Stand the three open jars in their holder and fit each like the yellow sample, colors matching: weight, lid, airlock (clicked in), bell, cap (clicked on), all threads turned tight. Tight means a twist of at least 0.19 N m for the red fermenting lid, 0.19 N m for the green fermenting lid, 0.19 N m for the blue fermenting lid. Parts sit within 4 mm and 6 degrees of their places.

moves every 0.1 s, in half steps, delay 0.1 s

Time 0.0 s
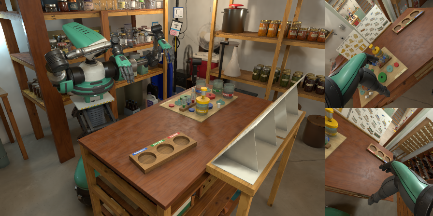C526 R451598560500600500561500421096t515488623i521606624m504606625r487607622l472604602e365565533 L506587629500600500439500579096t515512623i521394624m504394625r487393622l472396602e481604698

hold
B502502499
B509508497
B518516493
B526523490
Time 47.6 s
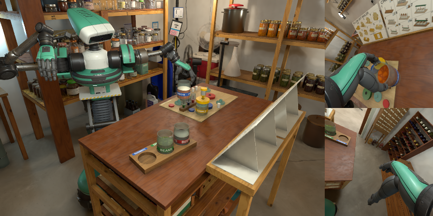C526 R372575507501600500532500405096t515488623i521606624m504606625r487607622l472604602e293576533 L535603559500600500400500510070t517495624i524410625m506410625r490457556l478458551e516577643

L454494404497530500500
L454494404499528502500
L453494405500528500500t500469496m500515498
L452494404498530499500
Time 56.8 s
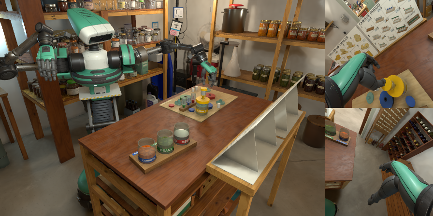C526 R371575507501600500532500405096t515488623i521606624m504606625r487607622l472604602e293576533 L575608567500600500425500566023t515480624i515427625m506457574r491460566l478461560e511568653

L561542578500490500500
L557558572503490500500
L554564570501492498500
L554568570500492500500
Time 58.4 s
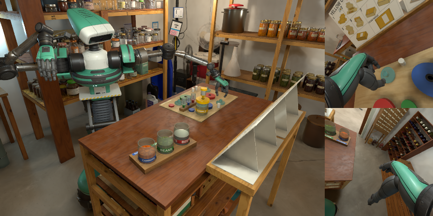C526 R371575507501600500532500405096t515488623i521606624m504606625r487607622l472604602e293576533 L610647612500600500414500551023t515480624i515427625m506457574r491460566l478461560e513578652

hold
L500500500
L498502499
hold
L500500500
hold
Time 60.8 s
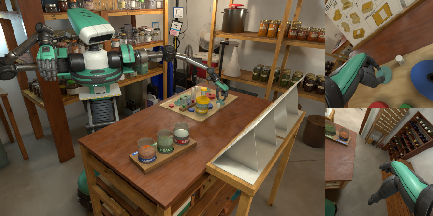C526 R371575507501600500532500405096t515488623i521606624m504606625r487607622l472604602e293576533 L610654611500600500414500551009t515471624i516438625m506456574r491460565l479461559e514581649

Lt501483495i502515495m500500497r500500497
Lm500500497r500500497l501500497
Li503515495m500500497
Lm500500497r499500497l500500498
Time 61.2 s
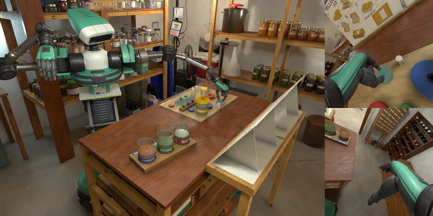C526 R371575507501600500532500405096t515488623i521606624m504606625r487607622l472604602e293576533 L610654611500600500414500551007t515470624i515438625m506456571r491460562l479461556e514581649

Lm500500497l500500498
L498488499m500500497r500499497l500500498
L498470499
L495450491t502484495m500500497r500499498l500499498
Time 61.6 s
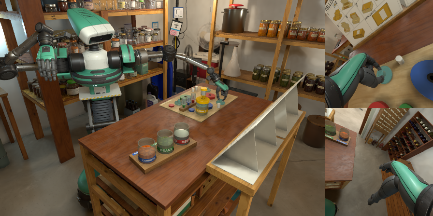C526 R372575507501600500532500405096t515488623i521606624m504606625r487607622l472604602e293576533 L610654611500600500414500551007t515469624i517438625m507456566r490460559l479461553e514580649

L487434471500502500500
L478428451500506500500
L469430431500508500500t503484495m500499499r499498499l500499499
L463434419500508500500
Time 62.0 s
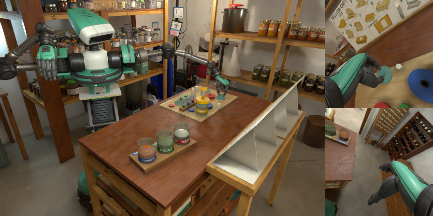C526 R371575507501600500532500405096t515488623i521606624m504606625r487607622l472604602e293576533 L608641605500600500415500552007t515469624i517438625m507456564r490459557l479460552e513576652

L460434416500508500500
L460434419500510500500
L460436419499510502500
L459436418499510502500
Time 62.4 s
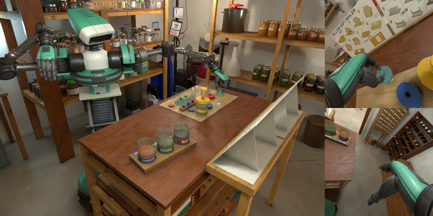C526 R371575507501600500532500405096t515488623i521606624m504606625r487607622l472604602e293576533 L600626587500600501418500557008t515469624i517438625m507455563r490457556l478459551e512574652

L456436418500508500500
L455438419500508500500
L453442418500510500500
L448460414498510499500
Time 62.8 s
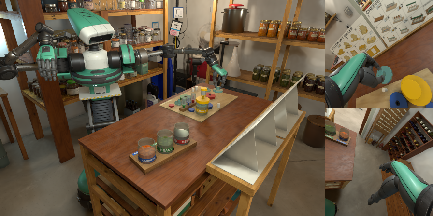C526 R371575507501600500532500405096t515488623i521606624m504606625r487607622l472604602e293576533 L590613570500600501422500562008t515469624i517438625m507455563r490457556l478459551e515576646

L444484411497510500500
L441502408499512502500
L441508408500512500500
L438508408500510500500
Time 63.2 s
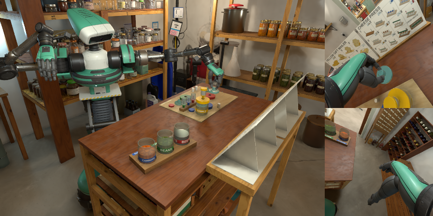C526 R371575507501600500532500405096t515488623i521606624m504606625r487607622l472604602e293576533 L578608550500600500427500569008t515469624i517438625m507455563r490457556l478459551e518583636

L435508409499510502500e505526440
L434510410500512500500e501522442
L433508412500512500500
L431510413500510500500
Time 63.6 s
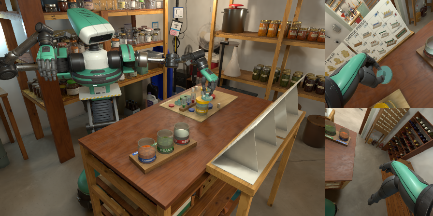C526 R372575507501600500532500405096t515488623i521606624m504606625r487607622l472604602e293576533 L565610530500600500433500574008t515469624i517438625m507455563r490457556l478459551e519589623

L430510415500510500500
L429508416499512502500
L427508418499512502500
L426508420498510499500t503483495l500499500
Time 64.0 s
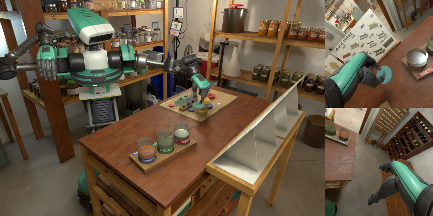C526 R372576507501600500532500405096t515488623i521606624m504606625r487607622l472604602e293576533 L549612511500600500440500580008t515469624i517438625m507455563r490457556l478459551e518594608

L423508420498510499500
L422508421500510500500e475502433
L422508421500510500500e470498435
L421508423499512502500
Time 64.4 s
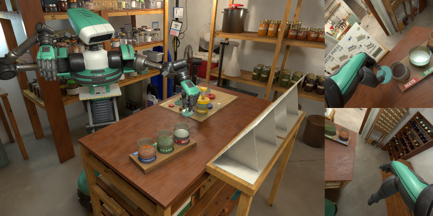C526 R371575507501600500532500405096t515488623i521606624m504606625r487607622l472604602e293576533 L533614493500600500446500584008t516469624i517438625m507455563r490457556l478458551e513596593

L420508424499512502500
L418508426498510499500
L416508426498510499500
L414506428498510499500
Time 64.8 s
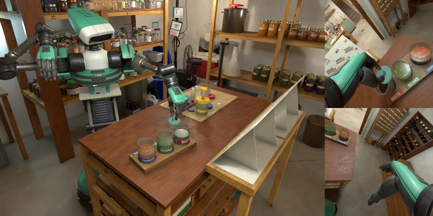C526 R372575507501600500532500405096t515488623i521606624m504606625r487607622l472604602e293576533 L516616476500600500453500589007t516469624i517438625m507455563r490457556l478458551e504596578

L415508431500510500500
L415510433499510502500
L415512436497510500500
L429514448498508499500
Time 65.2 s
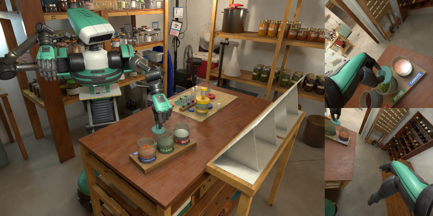C526 R371575507501600500532500405096t515488623i521606624m504606625r487607622l472604602e293576533 L497618460500600501461499592007t516469624i517438625m507455563r490457556l478458551e491594564

L454522465500506500500
L475518483
L491508495
hold
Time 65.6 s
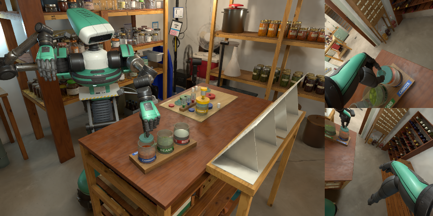C526 R371576507501600500532500405096t515488623i521606624m504606625r487607622l472604602e293576533 L486622451500600501465499594007t516469624i517438625m507455563r490457556l478458551e481592558

hold
L500498500
hold
hold
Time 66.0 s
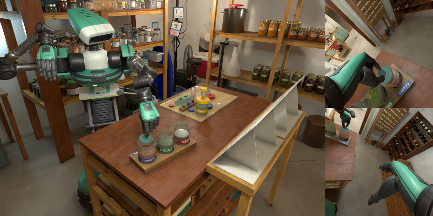C526 R371575507501600500532500405096t515488623i521606624m504606625r487607622l472604602e293576533 L486622451500600500465500594007t516469624i517438625m507455563r490457556l478458551e480592558

hold
hold
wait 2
L502504501
L503512500
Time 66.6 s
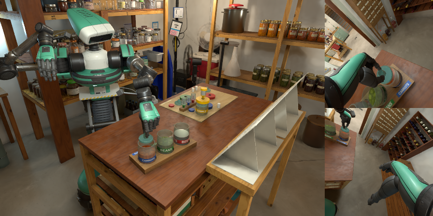C526 R371575507501600500532500405096t515488623i521606624m504606625r487607622l472604602e293576533 L486622451500600500465500594007t516469624i517438625m507455563r490457556l478458551e480592558

L503518500
L500522500
L500532500e506510505
L500542500
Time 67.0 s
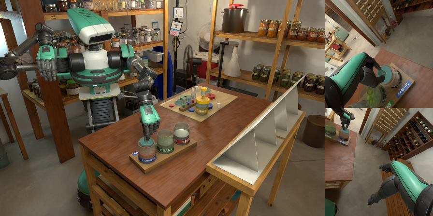C526 R371575507501600500532500405096t515488623i521606624m504606625r487607622l472604602e293576533 L486627451500600500465500594007t516469624i517438625m507455563r490457556l478458551e480594558

L502540501
L500532503
L502522501
L500514500
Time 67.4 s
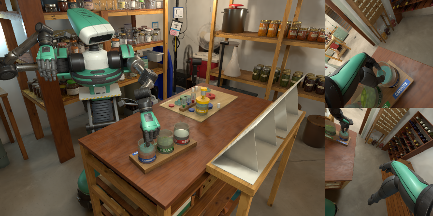C526 R371575507501600500532500405096t515488623i521606624m504606625r487607622l472604602e293576533 L486635451500600500465500594007t516469624i517438625m507455563r490457556l478458551e481597559

hold
L499500502
hold
hold
